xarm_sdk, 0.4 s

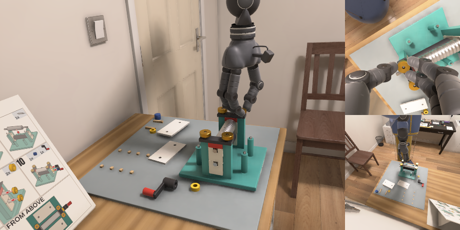R 640 -96 147, 0 0 -100, 82 58 0, 15, tips 0 -20 177, 15 18 178, -15 16 178. Camera 778 612 429, 7 -92 -38, -100 -4 -8
arm.set_servo_cartesian([640.4, -95.8, 146.9, -180.0, 0.0, 125.2])
arm.set_gripper_position(84)
arm.move_thumb(0.0, -20.4, 177.0)
arm.move_index(15.2, 18.3, 178.0)
arm.move_middle(-15.2, 16.1, 177.7)

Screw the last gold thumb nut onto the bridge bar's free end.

arm.set_servo_cartesian([639.7, -94.1, 146.9, -180.0, 0.0, 136.0])
arm.set_gripper_position(119)
arm.move_thumb(0.0, -23.9, 177.2)
arm.move_index(15.2, 21.8, 178.1)
arm.move_middle(-15.2, 19.5, 177.8)
